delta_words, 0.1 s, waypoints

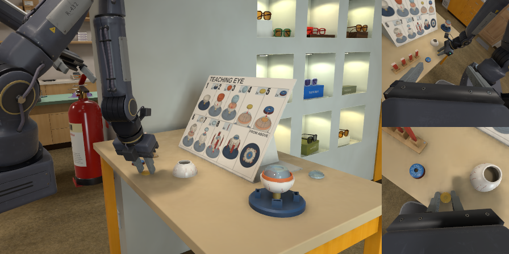R -141 304 828, 17 88 45, 93 0 -36, 27. L -361 31 979, 64 57 -51, -41 -32 -86, 110. Base. Camera 1103, -1 22 98, 100 3 0

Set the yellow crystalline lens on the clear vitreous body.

R right 3 up 15 near 1 cw 1 close 3 L right 0 tipaway 0 B500500500
